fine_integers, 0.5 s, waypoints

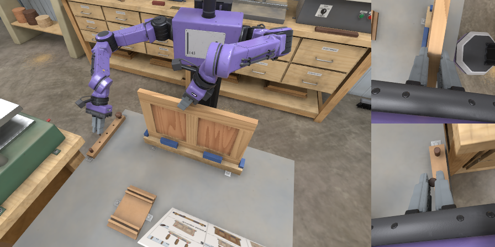R 645 -370 103, 56 -8 -83, -11 -99 2, 13. L 596 12 311, -6 -47 -88, -99 13 0, 20. Base. Camera 1030 127 752, -61 -16 -78, -24 97 -1
64477,-37039,10275,29461,-1497,9088,1266,59556,1211,31056,17998,-20573,4575,1964,0,0,0

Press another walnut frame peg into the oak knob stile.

53130,-23353,21959,27108,2251,11214,0,59566,1196,30958,18000,-20592,4586,29,-7,0,-3
